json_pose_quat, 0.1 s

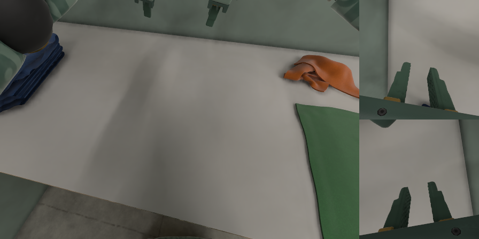R 716 -93 1018, 41 10 -90, 90 -22 39, 27. L 764 92 1023, 52 18 -84, -85 22 -48, 27. Base. Head 0 54. Camera 200 0 1227, 58 0 -81, 0 -100 0
{"right": {"position": [0.716, -0.093, 1.018], "rotation": [0.094, 0.756, 0.616, 0.197], "gripper": 0.027}, "left": {"position": [0.764, 0.092, 1.023], "rotation": [0.266, -0.617, 0.733, -0.104], "gripper": 0.027}, "base": [0.000, 0.000, 0.000], "head": [-0.001, 0.948]}

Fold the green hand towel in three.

{"right": {"position": [0.716, -0.093, 1.017]}, "left": {"position": [0.765, 0.092, 1.023]}, "base": [-0.016, -0.054, -0.027], "head": [-0.001, 0.950]}
